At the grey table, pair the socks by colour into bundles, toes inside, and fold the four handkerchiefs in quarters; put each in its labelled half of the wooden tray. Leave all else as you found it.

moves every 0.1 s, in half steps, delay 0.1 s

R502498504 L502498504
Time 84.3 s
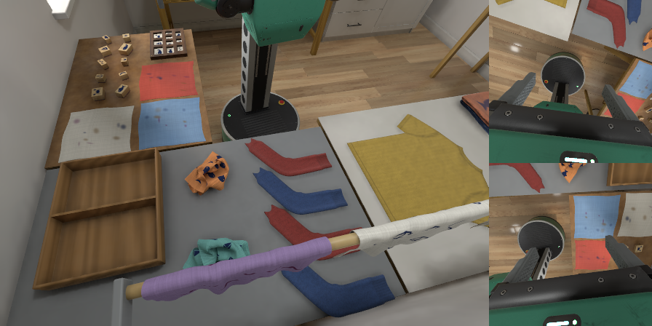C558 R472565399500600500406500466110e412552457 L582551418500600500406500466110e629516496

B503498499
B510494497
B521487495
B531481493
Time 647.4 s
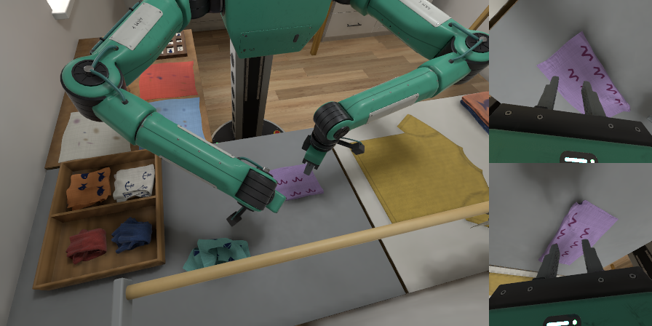C558 R525658319525591534420500560037e431579341 L560659343502600498445500416038e641584381

R515500513500474500500 L476502517487526487503
R517498514500472500500 L476504517487526487500
R517498514500472500503 L476504517486526488500
R519498515500472500500 L474504516486526488500
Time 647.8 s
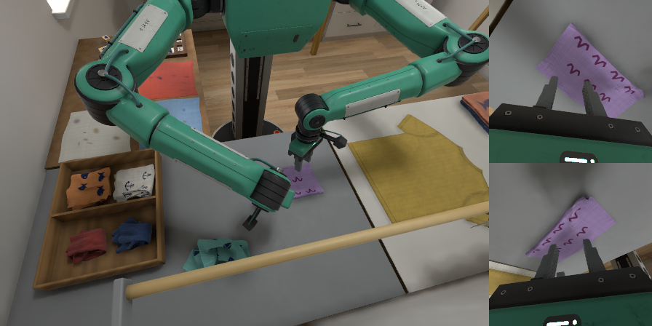C558 R529658321517590539408500539044e438580339 L554660346513598486428500431041e634581376

R519500515499470502500 L475504515487526491500
R520500516499470502500 L474506513488526492500
R520500516500470500503 L475508512488526492503
R521500519500470500500 L476510510489526495500
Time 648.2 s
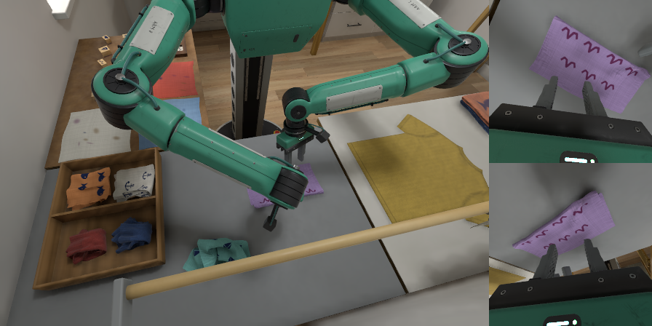C558 R532658324508591541402500520044e445581337 L549661349516595475416500445041e627580373

R523504523500470500500 L475514512491524496500
R526508525500470500500 L474520509492524497500
R530512528500470500503e551502494 L473524508491524499500
R530516530499468502500e558506494 L474528506491522499500
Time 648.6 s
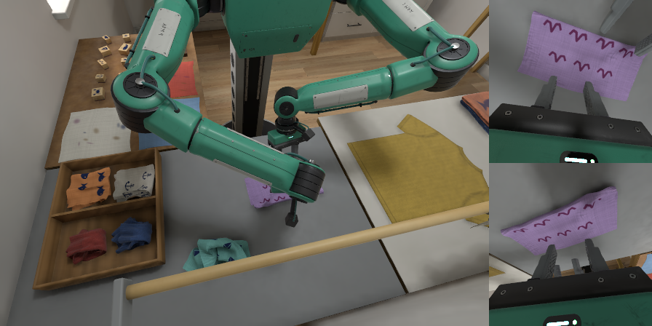C558 R537659329499591542400500497047e454582336 L544665350514593465407500462044e622581371

R530516530499470502500e550514498 L475530507494520498500
R518508520500482500500e533508498 L485518504497512501500
Re513502499 L493504503
R501498503 L499498502500502500500
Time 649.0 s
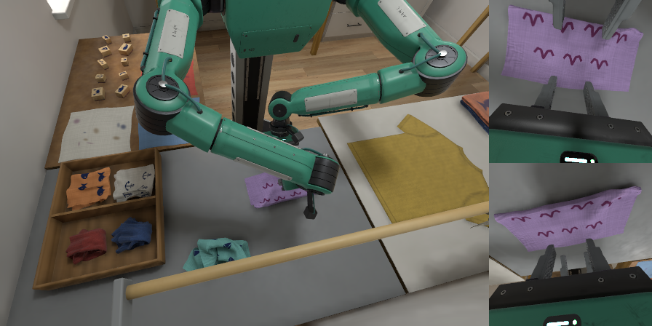C558 R543663334490591541403500476050e463583335 L539671351510591460403500476044e617584369

hold
hold
L503508499
L504520498
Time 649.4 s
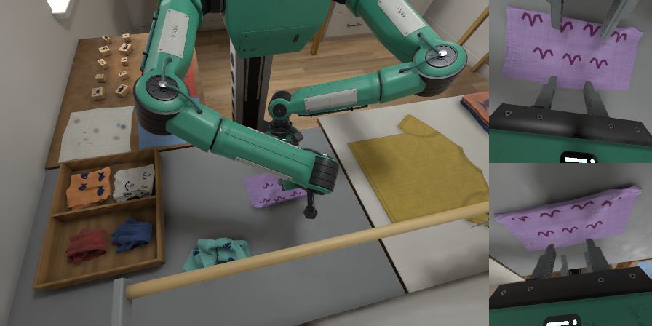C558 R543663334490591541403500476050e463583335 L539671351509591459403500477044e618584369

L502524497
L501524498
L502524501
L501522503
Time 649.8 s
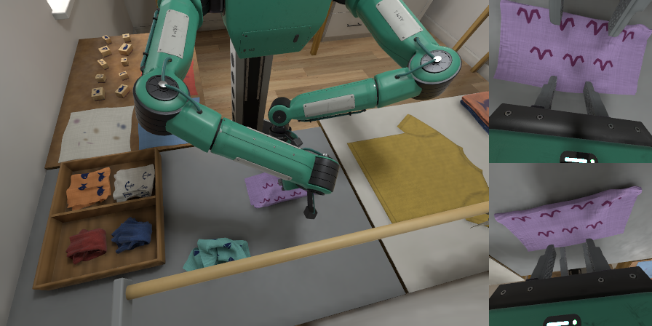C558 R543663334490591541403500476050e463583335 L539677350509591460403500477044e617587370

hold
L501502503
hold
hold
L500500500500498500495
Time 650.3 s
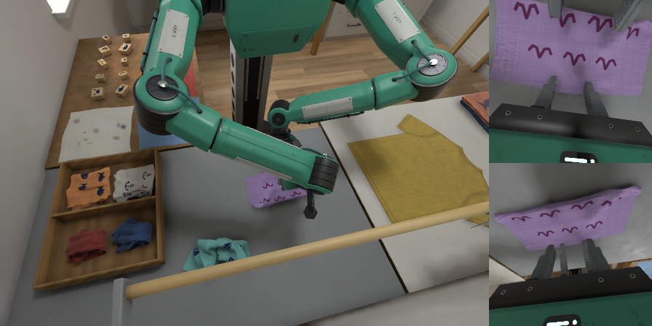C558 R543663334490591541403500476050e463583335 L539679350510591459403500477044e617589370

hold
hold
hold
L501500503500500500494
hold
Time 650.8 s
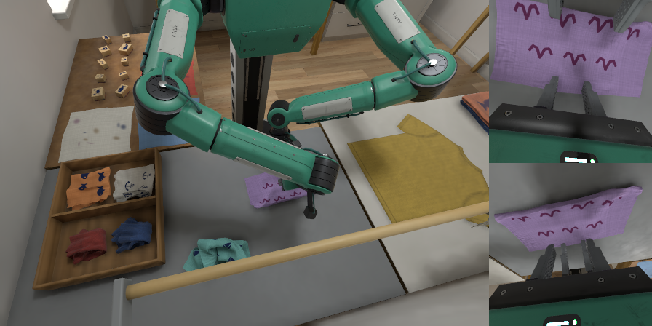C558 R543663334490591541403500476050e463583335 L539679350510591460403500476039e616589370

hold
hold
L502500501499500502494
hold
hold
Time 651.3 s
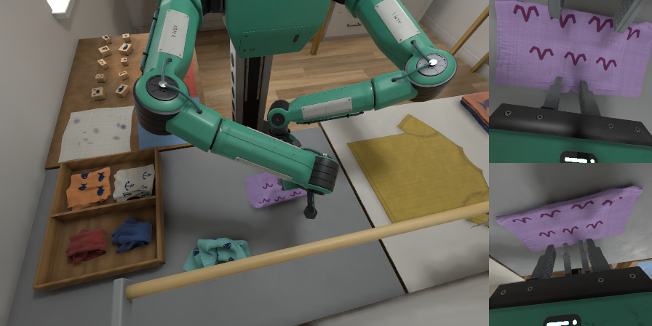C558 R543663334490591541403500476050e463583335 L539679350510591459403500476028e617589370

hold
L499500502500500500495
hold
hold
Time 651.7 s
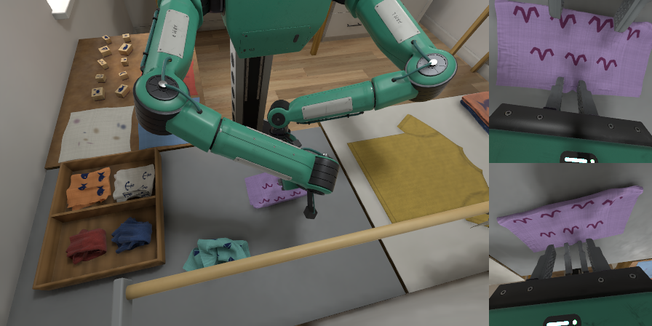C558 R543663334490591541403500476050e463583335 L539679350510591459403500476023e617589370

L502500501
L502500501500500500494
hold
hold
hold
